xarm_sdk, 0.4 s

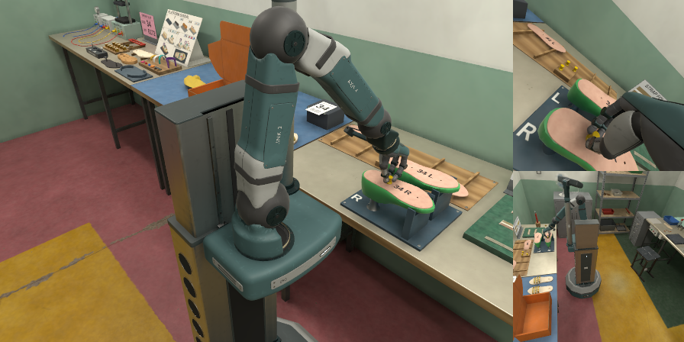R 110 420 134, 0 0 -100, 16 99 0, 5, tips 15 35 124, 24 53 125, 6 56 125. Base. Camera 558 -409 748, -65 52 -55, 64 77 -4
arm.set_servo_cartesian([109.5, 420.3, 133.9, -179.9, -0.2, 170.9])
arm.set_gripper_position(40)
arm.move_thumb(14.7, 34.9, 124.3)
arm.move_index(23.9, 53.2, 125.2)
arm.move_middle(6.3, 55.7, 125.2)
base.move(0.0, 0.0, 0.0)

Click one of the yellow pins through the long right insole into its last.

arm.set_servo_cartesian([109.6, 420.6, 135.4, -179.9, -0.2, 170.9])
arm.set_gripper_position(111)
arm.move_thumb(14.7, 29.9, 124.1)
arm.move_index(23.6, 58.2, 125.3)
arm.move_middle(6.4, 60.2, 125.2)
base.move(-0.3, 0.0, 0.0)
